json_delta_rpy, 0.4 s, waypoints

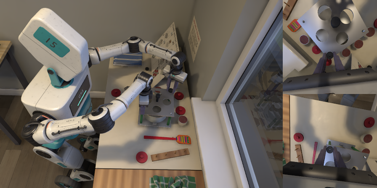R 434 116 151, 0 0 -100, -27 96 0, 28. L 567 308 150, 0 0 -100, -95 30 0, 28. Base. Camera 558 -571 1172, -12 61 -78, 97 25 5

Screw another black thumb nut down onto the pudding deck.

{"right": {"position": {"x": 0.5, "y": 0.0, "z": -0.1}, "rotation": {"roll": 0.0, "pitch": 0.0, "yaw": -33.6}, "grip": 0.00}, "left": {"position": {"x": -0.3, "y": -1.0, "z": 0.0}, "rotation": {"roll": 0.0, "pitch": 0.0, "yaw": -33.6}, "grip": 0.00}, "base": {"forward": 0.1, "left": 0.2, "turn_left": 0.0}}
